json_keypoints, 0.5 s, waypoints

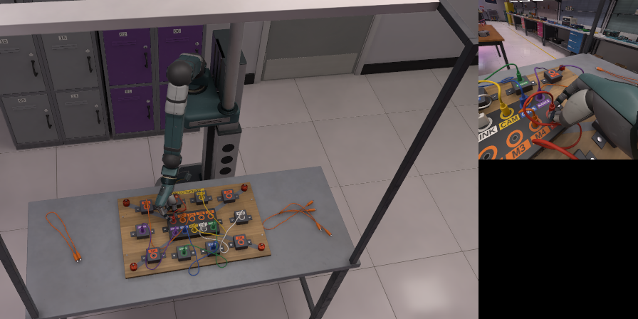R 252 550 64, -29 46 -84, 86 51 -2, 3, tips 14 34 124, 17 58 126, 7 45 63. Base. Camera 455 1681 1846, -24 -59 -77, -96 26 10
{"arm": {"points": [287.6, 494.5, 164.7, 242.4, 544.1, 64.6, 262.2, 555.8, 64.1], "thumb": [14.2, 33.6, 124.0], "index": [17.0, 58.4, 125.9], "middle": [6.8, 44.7, 62.9]}, "base": [0.0, 0.0, 0.000]}

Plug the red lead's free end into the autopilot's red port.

{"arm": {"points": [287.4, 494.9, 165.1, 239.6, 542.9, 65.1, 264.7, 557.7, 64.4], "thumb": [15.4, 29.9, 124.0], "index": [14.8, 63.9, 125.3], "middle": [5.8, 42.6, 72.9]}, "base": [-0.1, 0.0, 0.000]}
